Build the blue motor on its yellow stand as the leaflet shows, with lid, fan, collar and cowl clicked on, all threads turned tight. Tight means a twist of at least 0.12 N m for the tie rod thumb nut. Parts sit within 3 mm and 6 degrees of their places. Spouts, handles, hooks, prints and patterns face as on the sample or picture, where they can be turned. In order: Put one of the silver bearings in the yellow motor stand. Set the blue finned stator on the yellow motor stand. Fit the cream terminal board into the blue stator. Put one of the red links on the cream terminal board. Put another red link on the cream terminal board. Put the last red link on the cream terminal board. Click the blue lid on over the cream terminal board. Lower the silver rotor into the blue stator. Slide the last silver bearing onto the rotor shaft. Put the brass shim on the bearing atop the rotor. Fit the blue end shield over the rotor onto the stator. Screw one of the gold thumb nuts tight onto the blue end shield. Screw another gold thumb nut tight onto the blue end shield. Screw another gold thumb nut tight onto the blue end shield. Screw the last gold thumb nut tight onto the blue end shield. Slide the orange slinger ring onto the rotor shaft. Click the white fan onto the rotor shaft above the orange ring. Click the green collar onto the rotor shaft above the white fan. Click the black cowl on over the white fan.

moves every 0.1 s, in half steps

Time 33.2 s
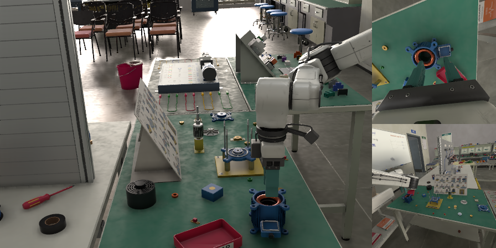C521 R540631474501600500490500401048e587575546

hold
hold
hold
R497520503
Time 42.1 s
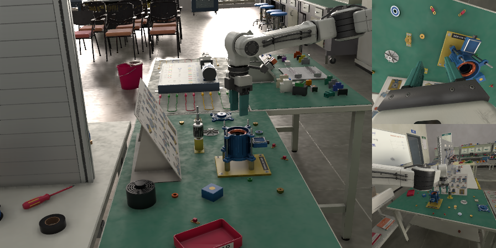C521 R535624590501600500540500408053e620553590

R497540538500552500500
hold
hold
hold
R500500500500500500500
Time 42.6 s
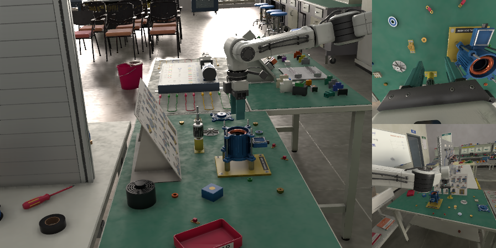C521 R535629595501600500517500402053e619556589

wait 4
R501498498
hold
hold
hold
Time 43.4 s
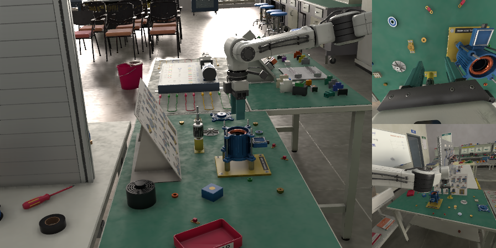C521 R535629595501600500517500402053e619556589

B501498500
B505491500
B510481500
B514470500
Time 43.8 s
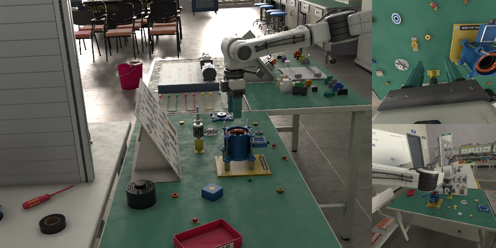C521 R533629599501600500517500402053e617556593

B519462499
B523455500
B526449500
B527444500
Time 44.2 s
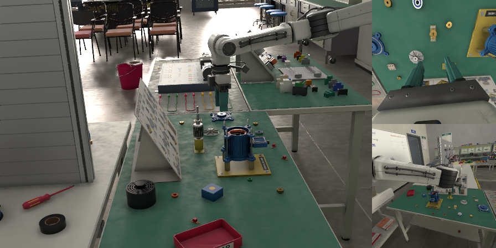C521 R521629621501600500517500402053e607556612

B529441500
B530440500
B529442500
B527445500
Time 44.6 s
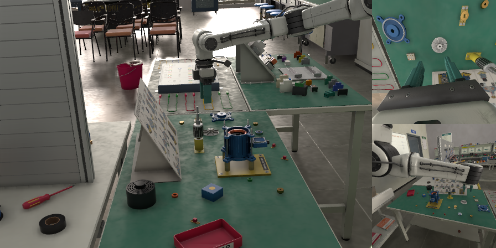C521 R508629647501600500517499402053e594556637

B525450500
B522457499
B518464499
B513473500
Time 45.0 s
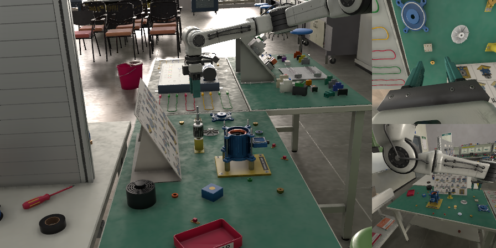C521 R499629665501600500517499401053e584556657

B508483500
hold
hold
hold
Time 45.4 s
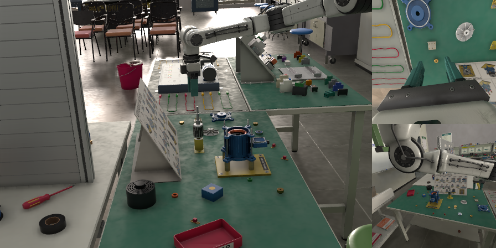C521 R498629667501600500517500401053e582556661

hold
hold
hold
R506526500500506500500
R512556499500512500500
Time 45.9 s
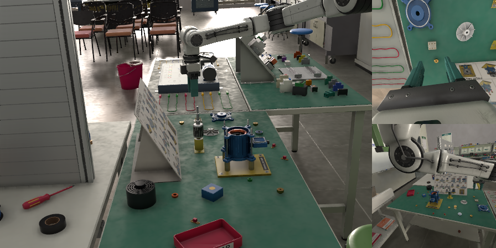C521 R498630667501600500516500401053e582557661

R516578499500516500500
R515578500500516500500
R515572500500514500500e504534486
R510556499502512501500e504524491
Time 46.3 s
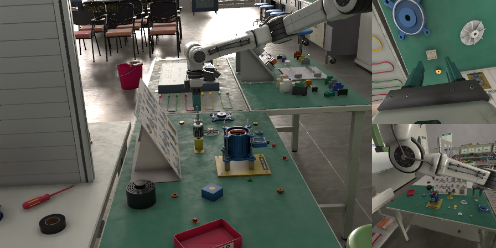C521 R501646667501600499505499400053e584566658

R506532500
R502510501500502500500
hold
hold
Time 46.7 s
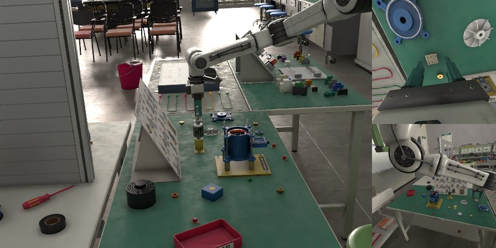C521 R502650667501600500502500400053e584568657

hold
R500518506500496500500
R498538513500492500500
R498546509500492500500
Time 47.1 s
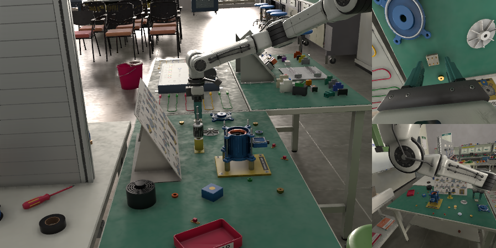C521 R502653668501600500504500400053e582570655

R499538502
R500524500
hold
hold
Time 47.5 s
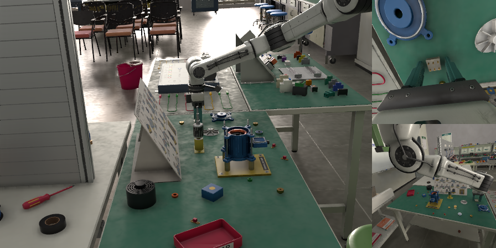C521 R502660669501600500507500400053e581572653

R500498500500500500460
R500498500500500500460
R500498500500500500460
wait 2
R500500500500500500460
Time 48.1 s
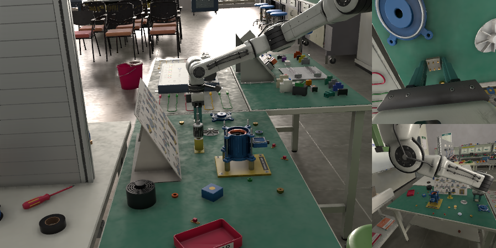C521 R502659669501600500507500400040e581572653

R500500500500500500464
hold
hold
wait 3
R509468487
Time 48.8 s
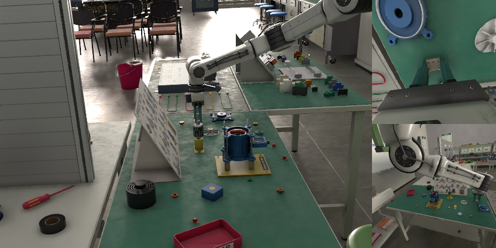C521 R501659669501600500507500400031e581572653

R516436470500502500500e539476534
R532424451e554474541
R542434431e556484534
R549446417499502498500e555494525
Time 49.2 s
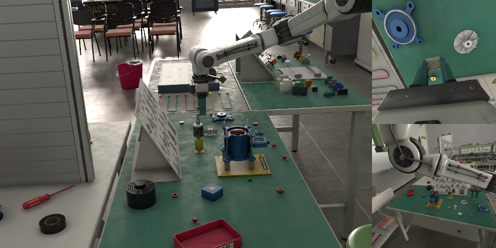C521 R507646659500600500506500400031e591568660

R549454413e547500518
R550466414499502498500e538506510
R546476422e533508505
R529490450
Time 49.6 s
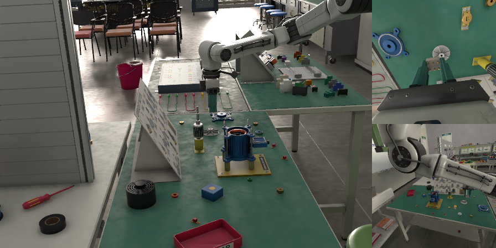C521 R517639642500600500504500400031e599569663

hold
R501500498
hold
hold
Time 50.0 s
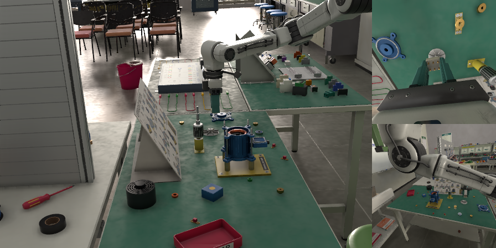C521 R518638640501600500504500400031e600569663

B499502500
B497510500
B495521500
B492531500
